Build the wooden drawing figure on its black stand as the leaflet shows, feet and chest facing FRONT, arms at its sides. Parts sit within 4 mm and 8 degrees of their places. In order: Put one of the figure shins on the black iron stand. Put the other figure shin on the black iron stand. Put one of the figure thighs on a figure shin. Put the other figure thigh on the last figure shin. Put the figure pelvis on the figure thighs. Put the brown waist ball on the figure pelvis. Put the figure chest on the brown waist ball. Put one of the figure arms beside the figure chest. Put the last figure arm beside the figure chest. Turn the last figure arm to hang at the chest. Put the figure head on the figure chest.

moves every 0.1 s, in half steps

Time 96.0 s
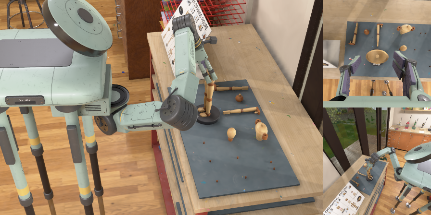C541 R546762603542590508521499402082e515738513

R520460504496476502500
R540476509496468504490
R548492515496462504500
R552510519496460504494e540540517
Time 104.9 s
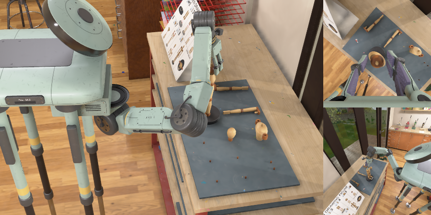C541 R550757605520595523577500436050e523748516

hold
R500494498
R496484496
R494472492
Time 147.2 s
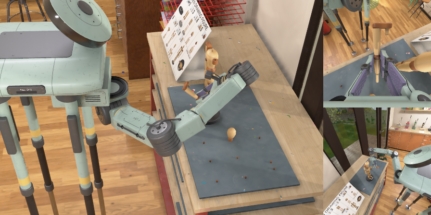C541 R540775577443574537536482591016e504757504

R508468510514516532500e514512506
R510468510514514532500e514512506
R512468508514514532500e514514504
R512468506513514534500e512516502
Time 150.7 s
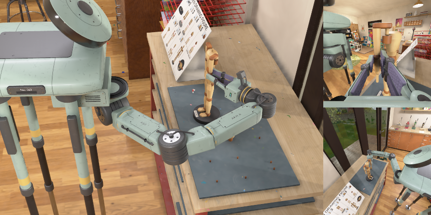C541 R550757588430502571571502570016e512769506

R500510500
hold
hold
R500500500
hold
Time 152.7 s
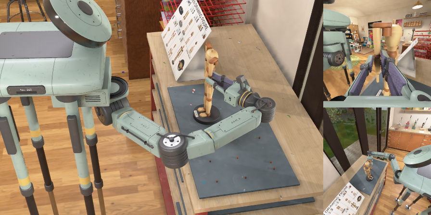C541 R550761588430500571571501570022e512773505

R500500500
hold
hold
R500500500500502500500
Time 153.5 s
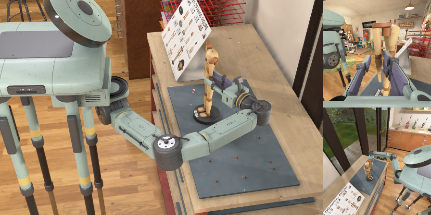C541 R549761588439500579579501561032e507771502

R496500496500534500500
R498500498500536500500e433492461
R498500498500538500500
R498500500500538500500
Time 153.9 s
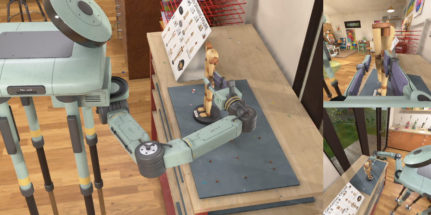C541 R549761587462500592592501538032e493770493

R498500498500538500500e422492469
R498500500500536500500
R496500500500536500500
R496500502500536500500e424490483
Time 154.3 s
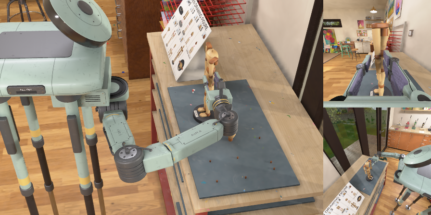C541 R548761587487500599599501513032e477769488

R498500502500538500500
R498500502500536500500
R498500500500532500500
R500500500500526500500
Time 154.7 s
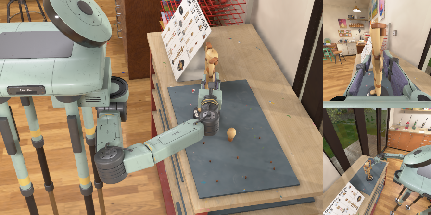C541 R548761588512500599599501488032e462768485

R500500502500518500500
R500500502500510500500
hold
hold
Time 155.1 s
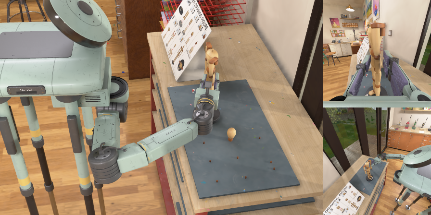C541 R548761588519500598598501481032e457768485

R500500500500500500475
hold
hold
hold
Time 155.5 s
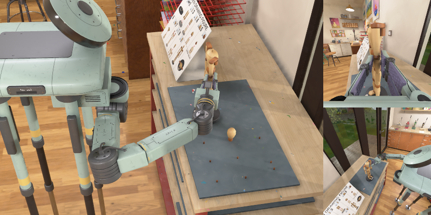C541 R548761588519500598598501481017e457768485

hold
hold
hold
hold
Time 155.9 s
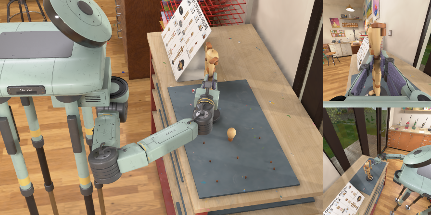C541 R548761588519500598598501481016e457768485

R500500498498496502500
R500498496496492504500e506476504
R500498496494488504500
R500498496494482502500
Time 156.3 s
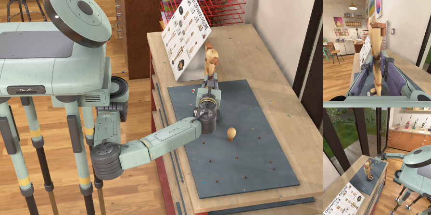C541 R548761587512504599599503488016e459764486

R504500496496478502500
R506500496498476500500
R506500498500474500500
R506500498500474500500
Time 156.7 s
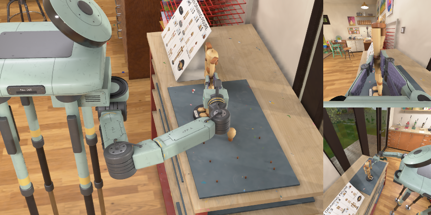C541 R549761586494505600600503506016e469765487

R506500498500474500500e560502513
R508500498500474500500
R508500500500474500500
R506500500500474500500
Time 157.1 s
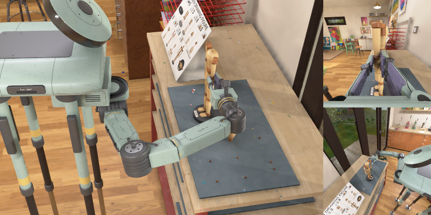C541 R550761586475505597597503524016e482766490

R506500500500474500500
R506500500500474500500e558500525
R508500500500474500500
R506500502500474500500
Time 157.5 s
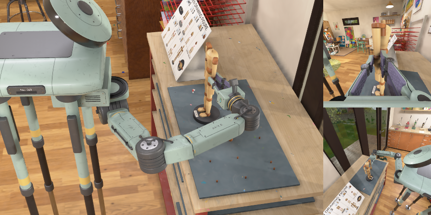C541 R552761586458505590591503542016e494767495

R506500502500474500500
R506500502500474500500
R508500502500474500500
R506500502500474500500
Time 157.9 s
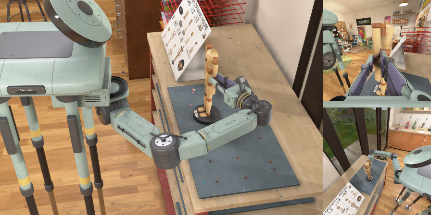C541 R553761586441505581581503559016e505769501

R506500502500476500500e543500535
R504500502500480500500
R504500502500484500500
R502500502500490500500
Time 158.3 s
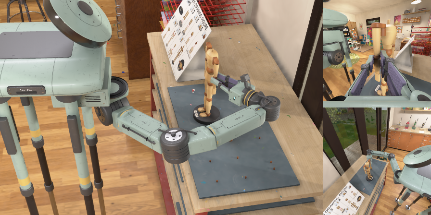C541 R554761587431505572572503569016e513769507

hold
hold
hold
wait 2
R500500500500500500516
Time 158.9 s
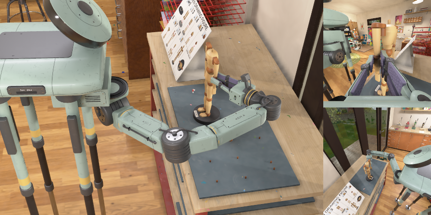C541 R554761587430505572572503570016e514769508

hold
hold
hold
hold
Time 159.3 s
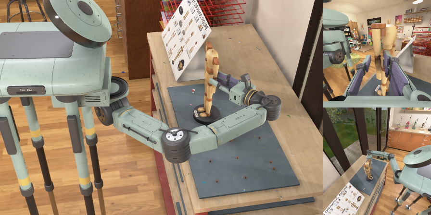C541 R554761587430505571572503570032e514769508

hold
R506500494
R512498486
R522498478498502500500
R530500470496504500500
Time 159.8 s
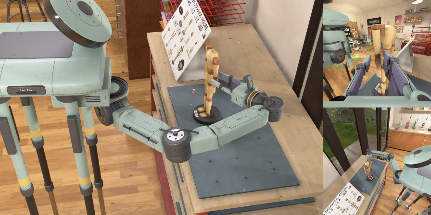C541 R557760584431505572572503569032e515770509

R528506470492510502500
R520514476484520502500e476478484
R510518482480528500504e456466469
R506522484476530500500
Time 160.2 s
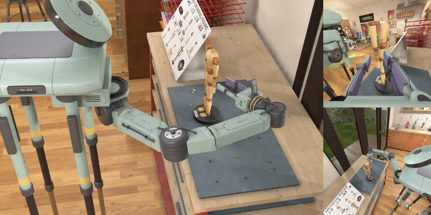C541 R561763579440512579580510559032e511766506

R506526486476532500507
R506528488476530500500
R504526488478530500500
R502526488478530500500
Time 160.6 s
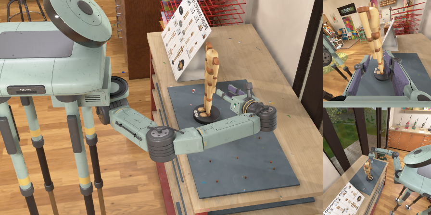C541 R562768576459527587591519537039e500760500

R502528488478530500504e446478477
R502528488476530502500e448490477
R504530486476530502503e448498477
R502528486476532500500e450494479
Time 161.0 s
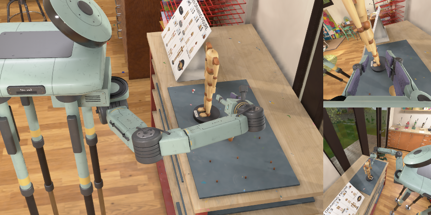C541 R563775574478541588596524513045e489757496

R502528486476530500500e450494481
R502528488478530500500e454494485
R502530488478530500504e454494487
R502528486478530500500e456490489
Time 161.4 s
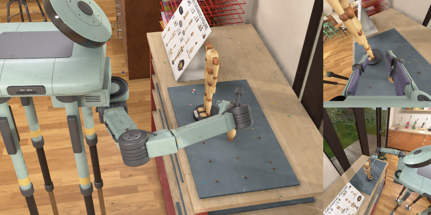C541 R563781571497556583596523487048e479756492

R502528486476530500504e458486493
R502530486476530500500e460484495
R502530488478530500500e464484497
R502528486478532500500e468480502
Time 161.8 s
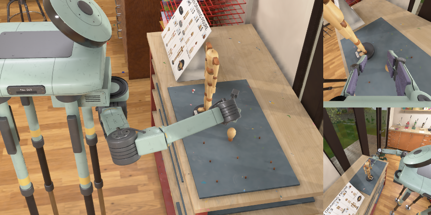C541 R564787568515568571591519463052e471753491

R502522490482524502500e480496498
R500512496490512500500e500532488
R500504500498502500503e516560482
Re520572480
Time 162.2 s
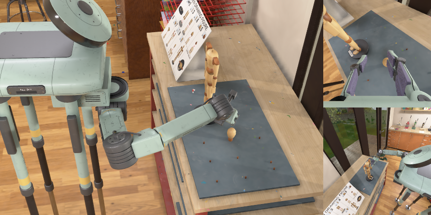C541 R564790567522574564586516452053e470758489

Re524574484
Re528578488
Re532576494
R502500500e534576499
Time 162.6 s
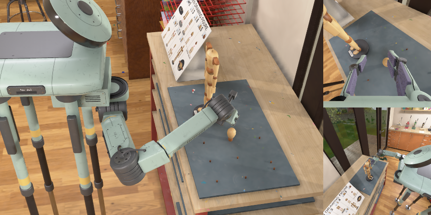C541 R564790567522574564586516452055e476774486

R502508496494508500500e518544500
R502522492484520500500e492498498
R502530488478528500500e476462498
R502532486476530500500e476452500
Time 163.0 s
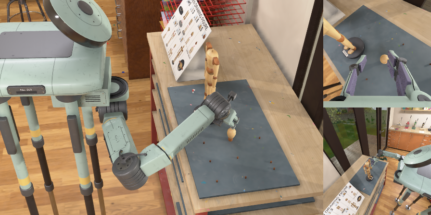C541 R564794565529579554580511441055e476776486

R504534488478530500500e482450504
R506534490482526502500
R506530492484520502500
R506522494490514500500
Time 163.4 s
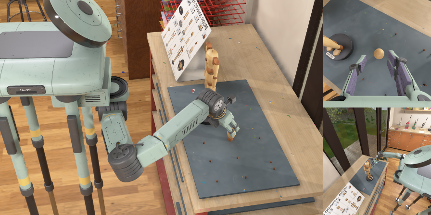C541 R566800563537586536567502426055e473767487

R504514498494508500500
hold
hold
hold
hold
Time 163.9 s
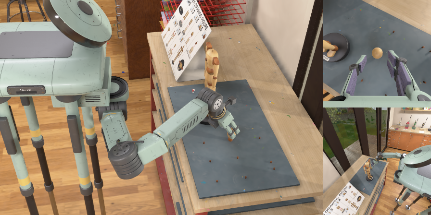C541 R566802563538587532564500424055e474765488

R506510504
R512524510500502498500
R518538514
R520546518
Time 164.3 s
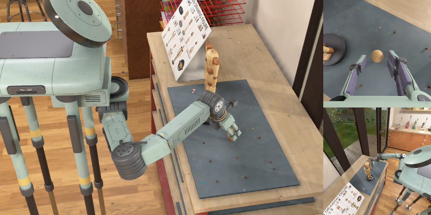C541 R569808565539586532564500423055e476766488

R518542514
R512528510
R506512504
hold
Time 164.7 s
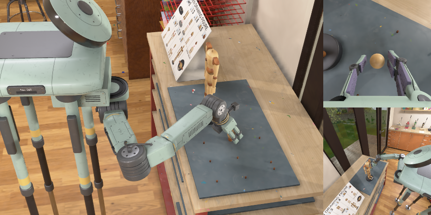C541 R571813567539586532564500423055e479768488

hold
R500500500500500500465
hold
hold
hold
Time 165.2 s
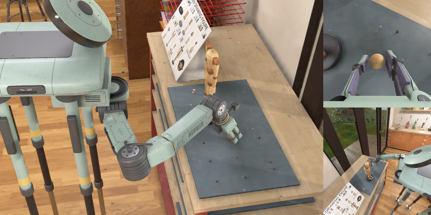C541 R571813567539586532564500423043e479768488

hold
hold
hold
hold
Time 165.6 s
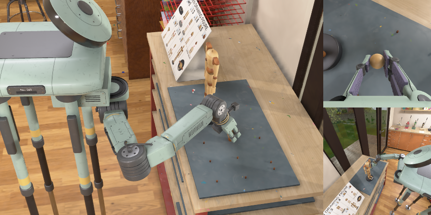C541 R571813567539586532564500423032e479768488

hold
hold
R500488500
R500474500
R500458500
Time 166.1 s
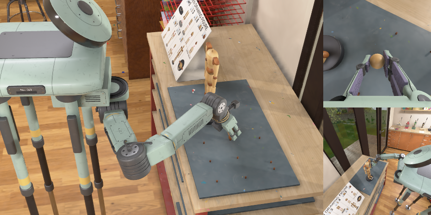C541 R571810567539586532564500423032e479767489

R500448502
R502434506
R502422510
R504406514500498502500
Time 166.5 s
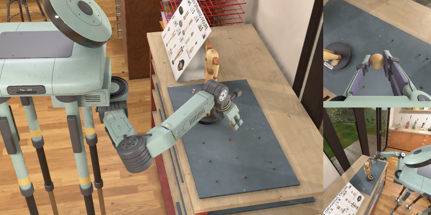C541 R571795569539587532564500423032e480761491

R506396520
R506392526
R504390530e532460528
R501390534e546476531
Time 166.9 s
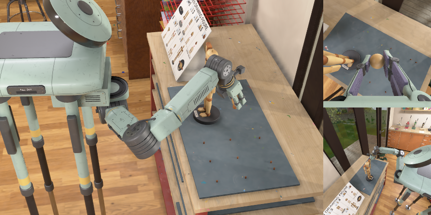C541 R572772574538587532564500423032e486751496

R499394536e558488533
R495398540500500502500e561488539
R489400544e553476545
R483402546e537458549
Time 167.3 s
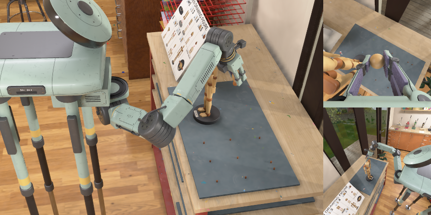C541 R571750583537587532564501424032e498747505

R477402548e537458551
R469404552e529454552
R463412553498500500500e513446552
R451420555e497442548
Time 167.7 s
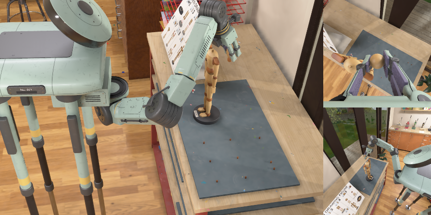C541 R564730593537588531564500424032e503737515

R443430553498500498500e497452542
R441448547500500498500e506474532
R449470537e514492522
R462498525502500498500e510506506
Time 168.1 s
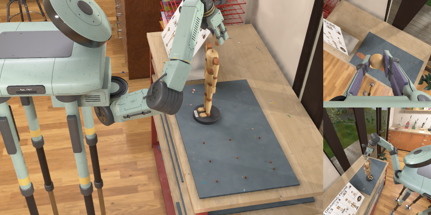C541 R552721603538587531564499423032e504730523

R474518516
R486526506
R494524502
R500516500
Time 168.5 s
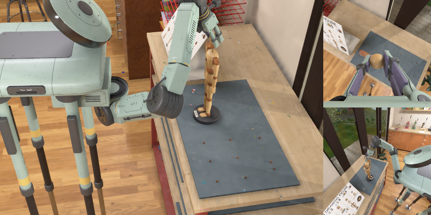C541 R549726604539587531564499423032e504733521

hold
hold
R500500500
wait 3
R500502500
R502504500
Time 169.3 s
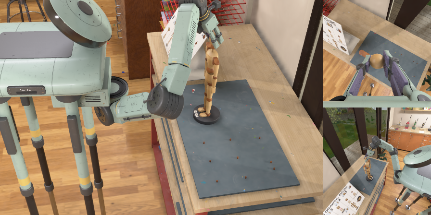C541 R549726604539587531564499423032e504733520

R502506500
R500506500
R500508500
R500508500
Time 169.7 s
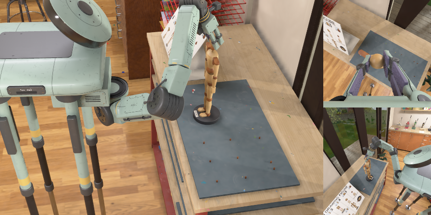C541 R550728604539587531564499423032e504734520

hold
hold
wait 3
R500506500
R500512500
